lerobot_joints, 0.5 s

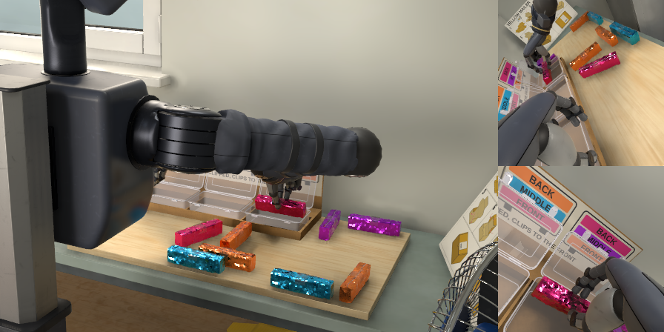R joints 79 46 -103 102 14 -55 94, 640 -189 89, 35 3 -94, 94 -4 35, 22, tips 15 26 124, 24 63 126, 7 64 125, -10 42 57, -22 42 51. L joints 64 41 -63 84 99 -74 -55, 551 151 116, 0 0 -100, 0 100 0, 45, tips 15 -17 125, 24 -77 126, 7 -76 126, -10 -40 66, -21 -39 60. Torso joints 690. Base. Camera -897 -731 701, 88 36 -31, 39 -92 4
{"right_j1.pos": 78.7, "right_j2.pos": 45.6, "right_j3.pos": -103.1, "right_j4.pos": 102.3, "right_j5.pos": 14.2, "right_j6.pos": -54.9, "right_j7.pos": 93.8, "right_grip.pos": 23, "right_thumb_x.pos": 14.8, "right_thumb_y.pos": 26.3, "right_thumb_z.pos": 124.3, "right_index_x.pos": 23.9, "right_index_y.pos": 62.8, "right_index_z.pos": 125.9, "right_middle_x.pos": 6.5, "right_middle_y.pos": 63.9, "right_middle_z.pos": 125.0, "right_ring_x.pos": -9.9, "right_ring_y.pos": 42.2, "right_ring_z.pos": 56.5, "right_little_x.pos": -22.0, "right_little_y.pos": 41.5, "right_little_z.pos": 50.8, "left_j1.pos": 63.5, "left_j2.pos": 40.8, "left_j3.pos": -62.7, "left_j4.pos": 83.9, "left_j5.pos": 99.1, "left_j6.pos": -74.3, "left_j7.pos": -55.4, "left_grip.pos": 46, "left_thumb_x.pos": 14.7, "left_thumb_y.pos": -16.9, "left_thumb_z.pos": 124.8, "left_index_x.pos": 23.8, "left_index_y.pos": -76.5, "left_index_z.pos": 125.8, "left_middle_x.pos": 6.5, "left_middle_y.pos": -76.3, "left_middle_z.pos": 125.5, "left_ring_x.pos": -9.7, "left_ring_y.pos": -40.3, "left_ring_z.pos": 66.1, "left_little_x.pos": -21.4, "left_little_y.pos": -39.3, "left_little_z.pos": 59.6, "t1.pos": 690.3, "forward.pos": 0.0, "left.pos": 0.0, "turn_left.pos": 0.0}

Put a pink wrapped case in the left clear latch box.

{"right_j1.pos": 76.9, "right_j2.pos": 44.5, "right_j3.pos": -104.2, "right_j4.pos": 100.1, "right_j5.pos": 11.5, "right_j6.pos": -53.7, "right_j7.pos": 96.1, "right_grip.pos": 8, "right_thumb_x.pos": 15.8, "right_thumb_y.pos": 37.8, "right_thumb_z.pos": 121.6, "right_index_x.pos": 22.7, "right_index_y.pos": 55.4, "right_index_z.pos": 123.9, "right_middle_x.pos": 6.2, "right_middle_y.pos": 58.6, "right_middle_z.pos": 123.1, "right_ring_x.pos": -10.0, "right_ring_y.pos": 41.9, "right_ring_z.pos": 56.6, "right_little_x.pos": -21.5, "right_little_y.pos": 41.1, "right_little_z.pos": 51.5, "left_j1.pos": 63.4, "left_j2.pos": 40.8, "left_j3.pos": -62.8, "left_j4.pos": 83.9, "left_j5.pos": 99.0, "left_j6.pos": -74.2, "left_j7.pos": -55.5, "left_grip.pos": 46, "left_thumb_x.pos": 14.5, "left_thumb_y.pos": -17.0, "left_thumb_z.pos": 124.8, "left_index_x.pos": 23.8, "left_index_y.pos": -76.6, "left_index_z.pos": 125.8, "left_middle_x.pos": 6.5, "left_middle_y.pos": -76.3, "left_middle_z.pos": 125.5, "left_ring_x.pos": -9.8, "left_ring_y.pos": -40.2, "left_ring_z.pos": 65.4, "left_little_x.pos": -21.2, "left_little_y.pos": -39.3, "left_little_z.pos": 59.6, "t1.pos": 691.8, "forward.pos": 0.1, "left.pos": 0.0, "turn_left.pos": 0.0}
